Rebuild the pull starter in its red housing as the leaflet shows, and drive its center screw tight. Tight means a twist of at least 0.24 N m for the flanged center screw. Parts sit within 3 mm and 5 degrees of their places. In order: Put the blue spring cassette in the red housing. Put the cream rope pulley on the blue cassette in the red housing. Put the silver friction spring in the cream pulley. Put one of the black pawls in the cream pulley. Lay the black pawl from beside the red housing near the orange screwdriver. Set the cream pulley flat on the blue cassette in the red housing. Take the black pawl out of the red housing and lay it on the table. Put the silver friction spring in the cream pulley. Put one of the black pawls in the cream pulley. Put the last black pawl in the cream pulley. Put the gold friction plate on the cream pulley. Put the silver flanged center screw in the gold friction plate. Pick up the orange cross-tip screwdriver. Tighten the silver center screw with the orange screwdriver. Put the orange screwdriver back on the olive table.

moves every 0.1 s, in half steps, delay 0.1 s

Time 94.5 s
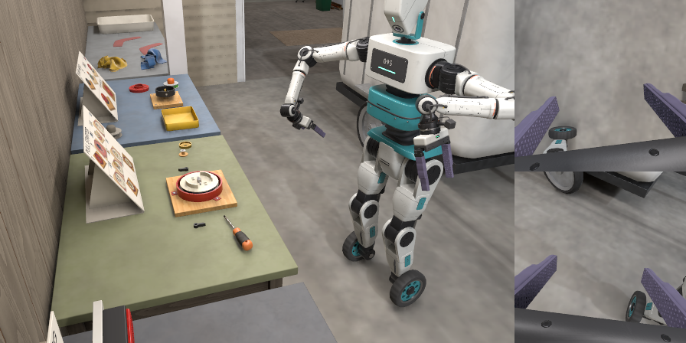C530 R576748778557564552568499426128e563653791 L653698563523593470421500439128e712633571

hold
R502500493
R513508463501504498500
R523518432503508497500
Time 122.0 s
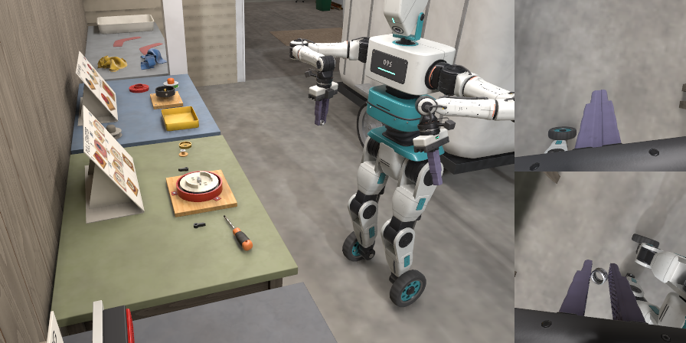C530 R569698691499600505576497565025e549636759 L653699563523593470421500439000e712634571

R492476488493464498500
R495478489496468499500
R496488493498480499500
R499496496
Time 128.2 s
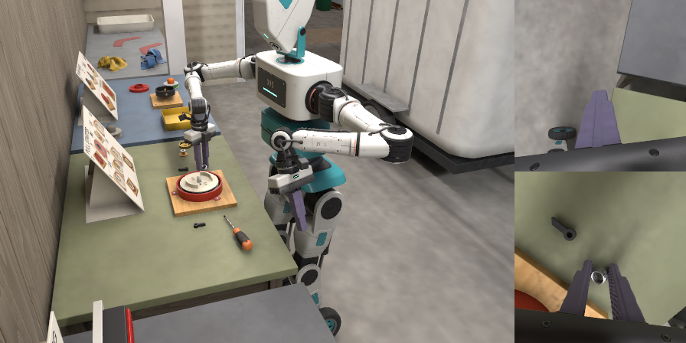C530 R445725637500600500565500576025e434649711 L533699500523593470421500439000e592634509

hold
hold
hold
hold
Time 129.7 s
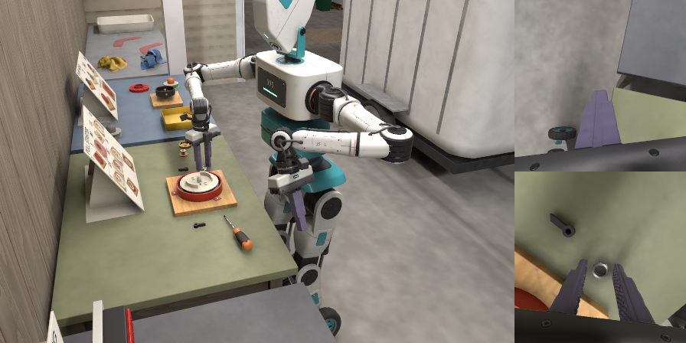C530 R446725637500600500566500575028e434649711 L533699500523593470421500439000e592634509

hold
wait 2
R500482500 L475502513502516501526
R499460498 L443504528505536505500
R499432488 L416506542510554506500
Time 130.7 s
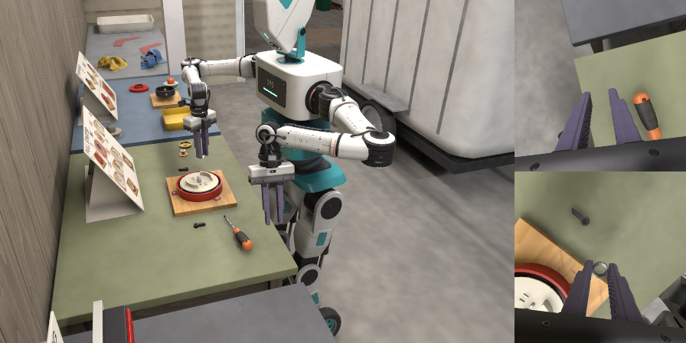C530 R446706630500600500566500575023e431642703 L510700512504596472401501487026e577636504

R502476379498502501500 L393514558516570498500e417504493
R502500377 L396516559516572498500e413502501
R501518384499502502500 L396518559514572496500e412506505
R502532415 L398522559513570494500e402510514
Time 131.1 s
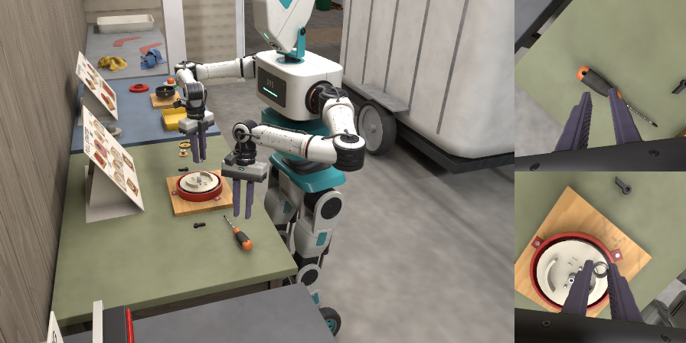C530 R447700604501600501567499574023e429639676 L486704525494599484408501540026e558637503

R499538451 L401528556511570493500
R497526480 L405536555510570491500
R499510496 L414546550508568490500
L442552532504554493500
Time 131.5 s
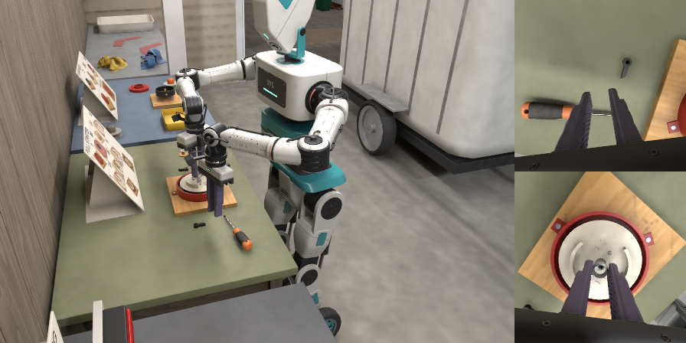C530 R447706591500600500568500574023e432642664 L462711539497600498448500585026e529642510

L473546516503538495500
L492528502501518498500
L498510499500504500500
hold
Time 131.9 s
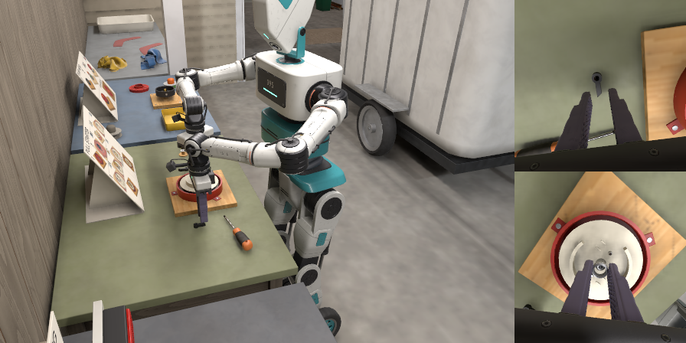C530 R447706591499600500567500574023e432642665 L456719542501600500470500595026e525645513

hold
hold
R500502500
R500506500
R500510500499500498500
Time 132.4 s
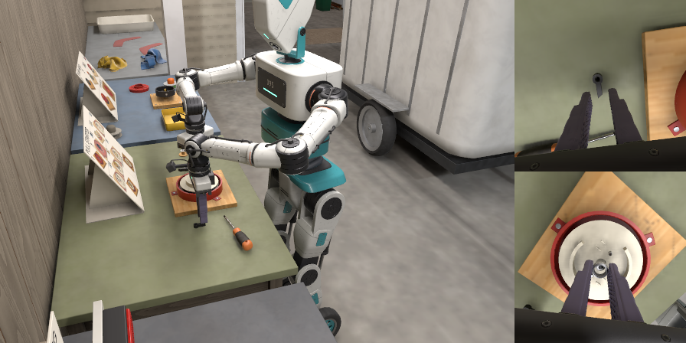C530 R447707591499600500567500574023e432642665 L456719542500600500470500595026e525645513

R500510500
R500510500
R500512500
R500512500
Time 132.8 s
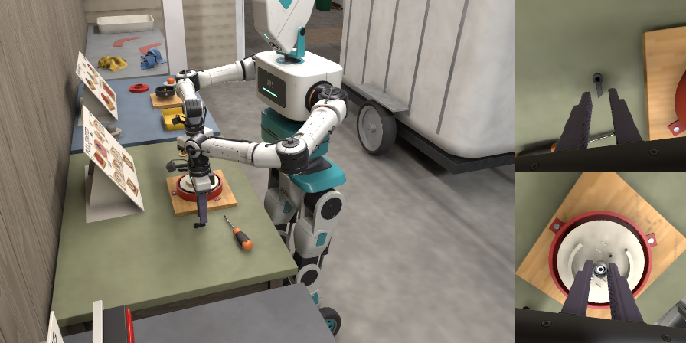C530 R447709591500600500568500574023e432643665 L456719542500600500470500595026e525645513

R500512500
R501510502
R501510502
R500506500
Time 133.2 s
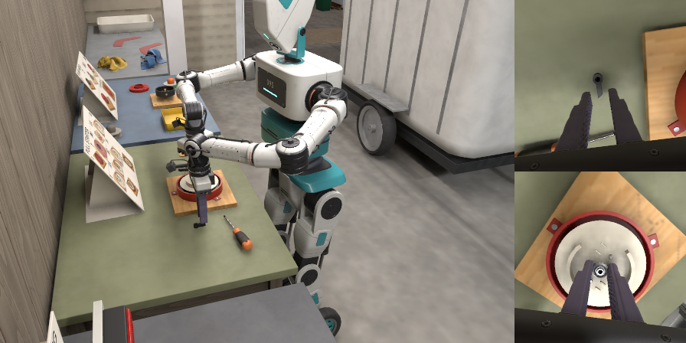C530 R447711591500600500567500574023e432645665 L456719542500600500470500595026e525645513

hold
L500500500
hold
R500500500
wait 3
R500500500500500500515 L500512500
R500500500500500500507 L498524501
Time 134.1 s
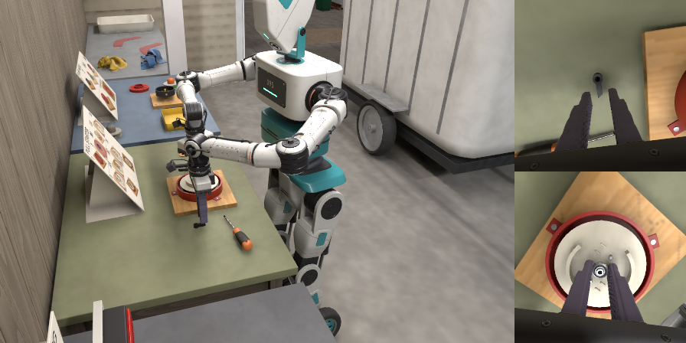C530 R447712591500600500567500574023e432645665 L456719542500600500470500595026e525645513

L498526501
L500518500
L500508500
hold
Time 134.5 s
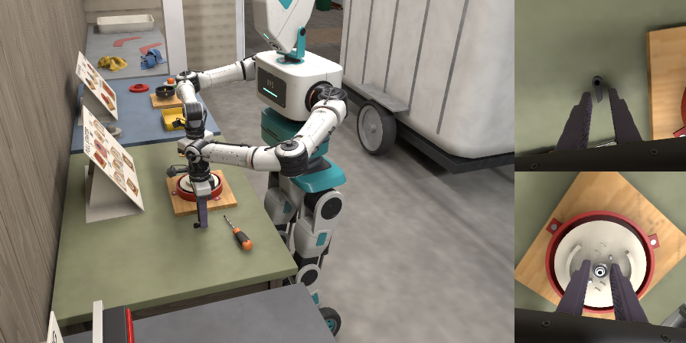C530 R447712591500600500567500574030e432645665 L456724542500600500470500595026e524647513

hold
hold
hold
L500500500500500500474
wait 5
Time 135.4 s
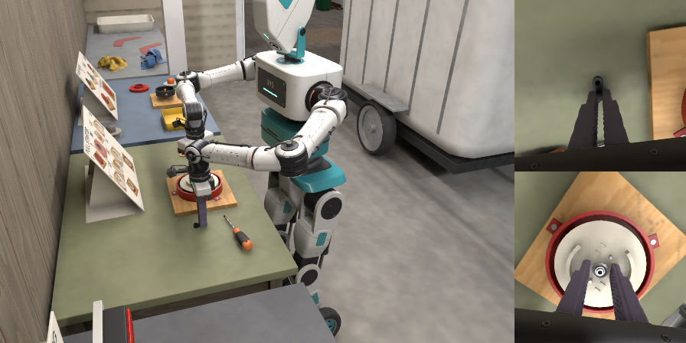C530 R447712591500600500567500574030e432645665 L456724542500600500470500595007e524647513

hold
hold
R500486500 L500484500
R497472505500498500500 L501462502
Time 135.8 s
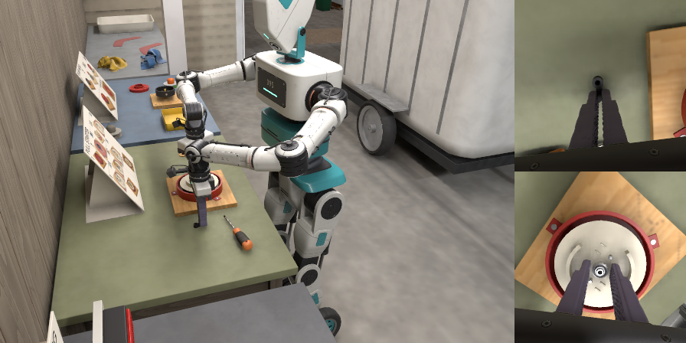C530 R447711591500600500567500574030e432644665 L456723542500600500470500595007e524647513

R481460530500478500500 L499432513
R465460561500456500500 L500412531
R451476588500444500500 L500414562e474462511
R442496601500438500500 L500432591e457466524
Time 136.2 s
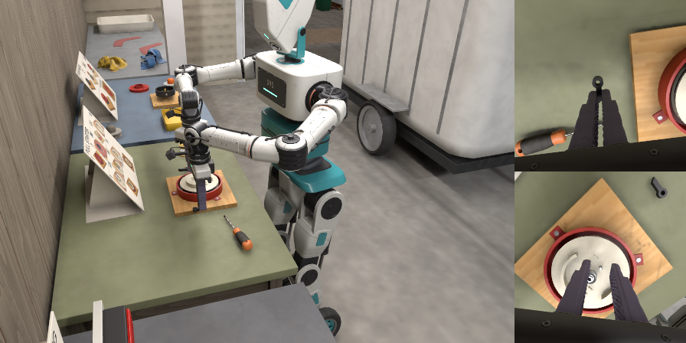C530 R442703601500600500549500587030e430641672 L456708547499600500469500595007e524642513

R441514603500436500500 L499456610e445478536
R443526603502436499500 L500478620
R445544596502438499500 L500500622
R452558583502440499500 L500516616
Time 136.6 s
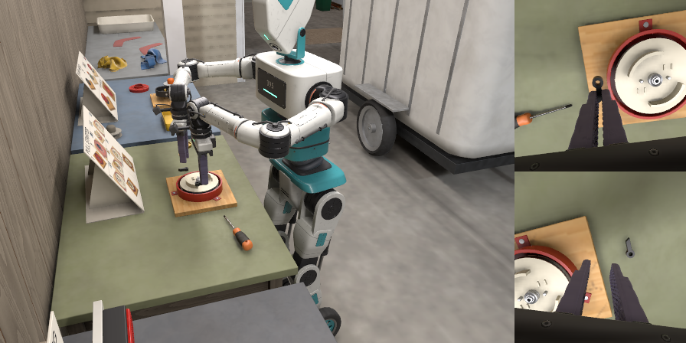C530 R429707623500600499503501600030e429641696 L455700572500600499470501595007e513637520

R470562556502452501500 L500532585502502499500
R484552525501466502500 L499538548
R496530507500482500500 L501526518
L501508504501500502500
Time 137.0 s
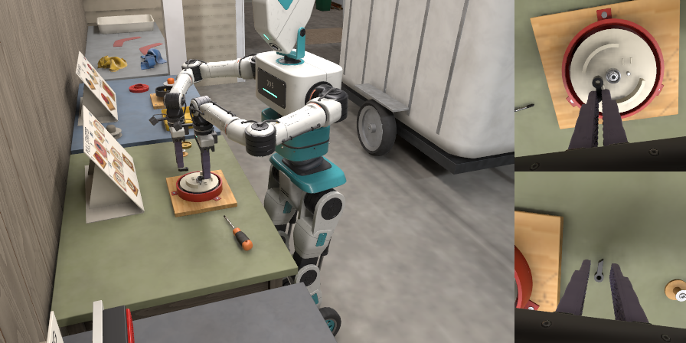C530 R423720634501600500470501595030e432646708 L455707588501600500470500595007e503641530

hold
hold
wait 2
L499502498
L499504498500502500500
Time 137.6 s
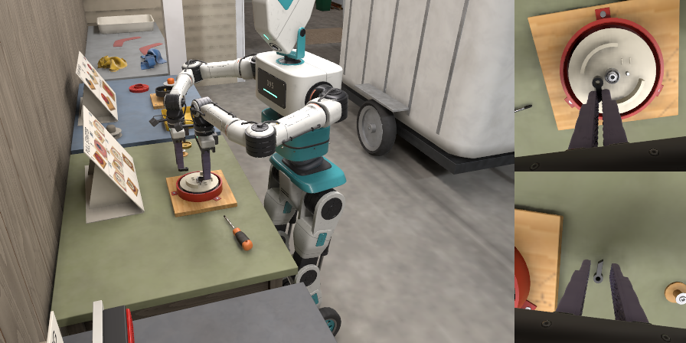C530 R423720634500600500470501596030e432646708 L455707588500600500470500595007e503641530

L499506498
L498508499
L500510500
L500510500
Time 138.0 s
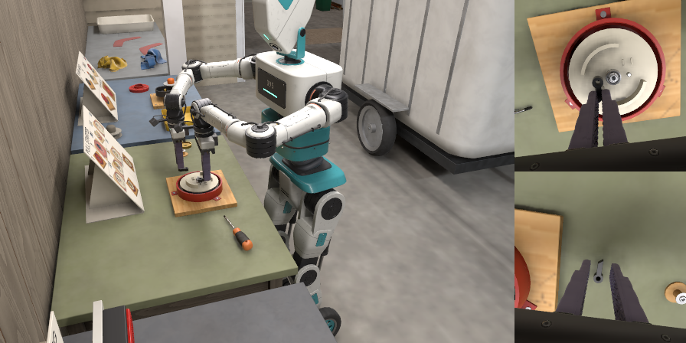C530 R423720634500600500470501596030e432646708 L455708587500600500471500596007e503642530

L500510500
L500510500
L500508500
L500508500
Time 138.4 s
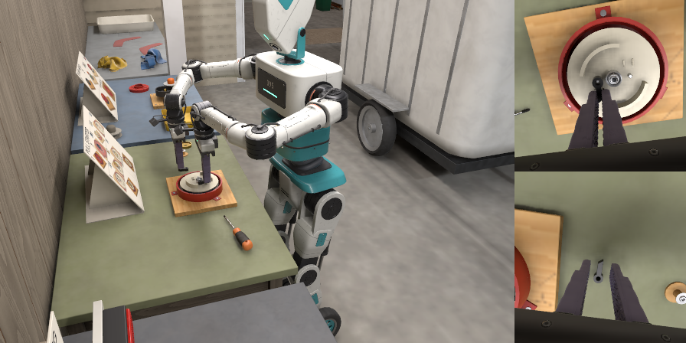C530 R423720634500600500470501596030e432646708 L455710587500600500471500596007e503643530

L500508500
hold
hold
R500512500 L500502500500500500514
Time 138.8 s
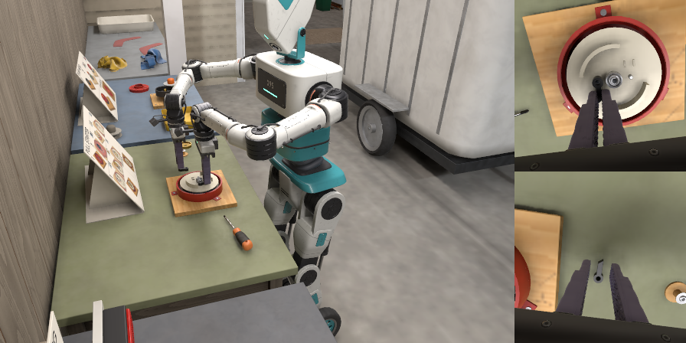C530 R423719634500600500470501596030e432646708 L455711587500600500471500596007e503644530

R500524500 L500502500500500500505
R500524500
R500518500
R500510500
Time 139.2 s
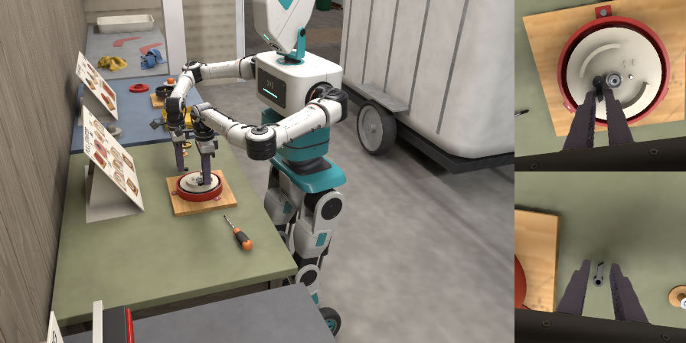C530 R423723634500600500470501596030e432648708 L455711587500600500471500596020e503644530

R500502500501498502500
R500500500
R500500500500500500500
hold
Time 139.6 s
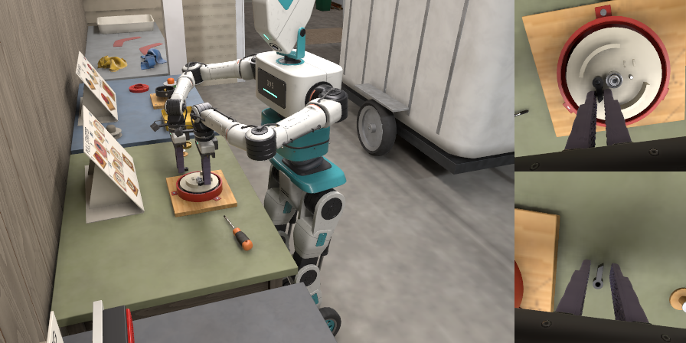C530 R423725634500600500470500595030e432648708 L455711587500600500471500596012e503644530

hold
R500500500500500500470
hold
hold
hold
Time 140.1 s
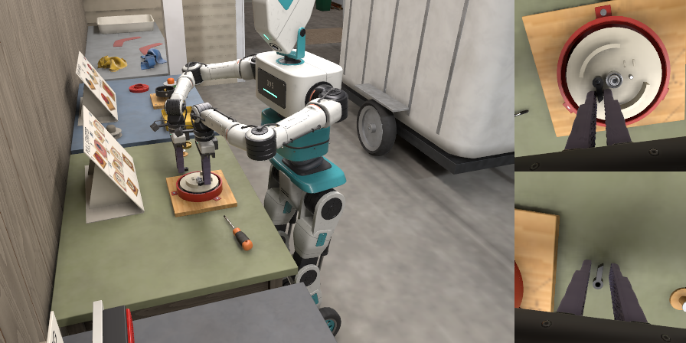C530 R423725634500600500470500595017e432648708 L455711587500600500471500596012e503644530

hold
hold
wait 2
R500482500 L500484500500500500540
R499460498 L503468495500504500540e504478493
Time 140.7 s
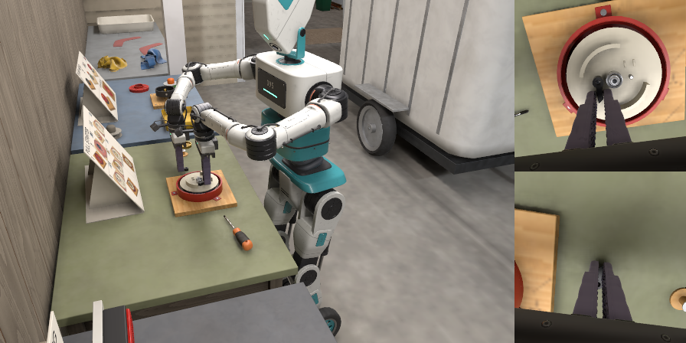C530 R423724634500600500470500595007e432648708 L455711587500600500471500596012e503644530

R504434491 L517458464500526500540e523470471
R510418477 L535456430500548500540
R524418450 L547468404500562500523
R535430424 L553482390499568498500
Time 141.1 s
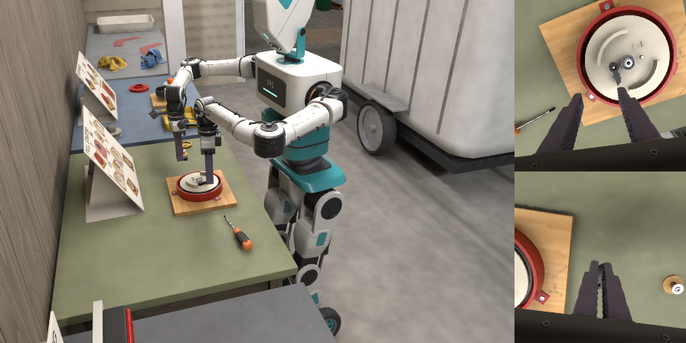C530 R425709630500600499470500595007e431643706 L460702577499600500496500600056e509639523

R541454406 L558496385499570498500
R544478397e492482394 L555502383499570498500
R546500394e500494394 L556508385499570498500e606494455
R543516399 L556516387499570498500
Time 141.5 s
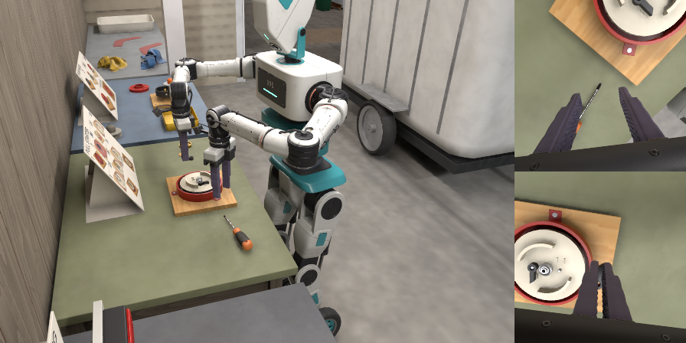C530 R434700609500600501470499595007e428638686 L473701551500600500547500588056e531638509

R530532428 L553532390498570501500
R516538460 L547546400498568501500
R506524486 L534550433498554499500
L518546466498536499500
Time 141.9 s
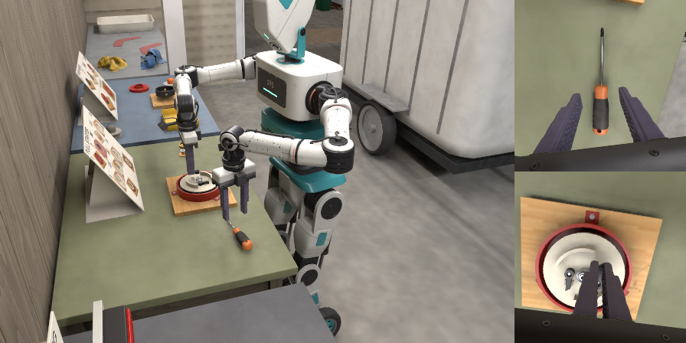C530 R440707595500600500470500595007e431641670 L484709529500600501584500554056e553639503

R499502502 L505528488498520501500
L501510498
R500500500 L500500500500500500500
L500500500
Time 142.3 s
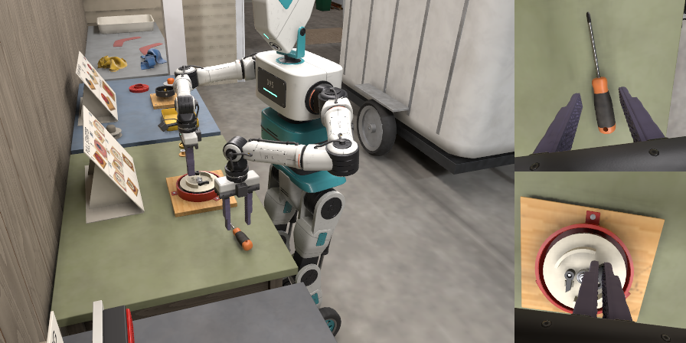C530 R440707595500600500470500595007e431641670 L486714526500600500591500542056e557641503

hold
hold
R501504502
R501506502500502500500
R501508502
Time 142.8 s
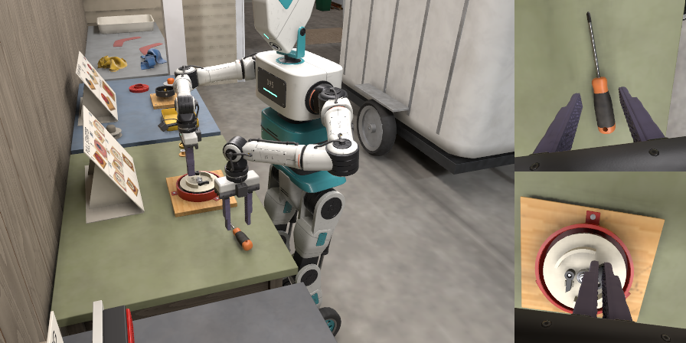C530 R440707595500600500470500595007e431641670 L486714526500600500590500543056e557641503

R500508500
R500510500
R500510500
R500510500
